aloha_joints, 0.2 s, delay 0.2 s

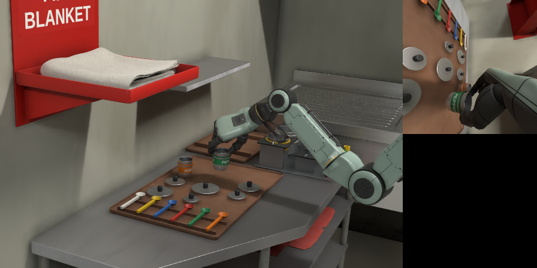R joints -50 28 99 14 -76 -67, 504 559 108, 61 20 -77, -29 96 1, 28, tips 20 23 149, 19 89 150, 8 53 77, -14 51 68. Torso joints 545. Base. Camera -1286 713 716, 95 -5 -30, -3 -100 5
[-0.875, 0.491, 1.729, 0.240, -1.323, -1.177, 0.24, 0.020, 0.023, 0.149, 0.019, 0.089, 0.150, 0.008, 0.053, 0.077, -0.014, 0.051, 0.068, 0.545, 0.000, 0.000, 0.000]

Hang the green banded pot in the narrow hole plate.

[-0.762, 0.521, 1.871, 0.322, -1.512, -1.209, 0.12, 0.020, 0.034, 0.147, 0.020, 0.078, 0.148, 0.008, 0.054, 0.076, -0.014, 0.052, 0.067, 0.545, 0.000, 0.000, 0.000]
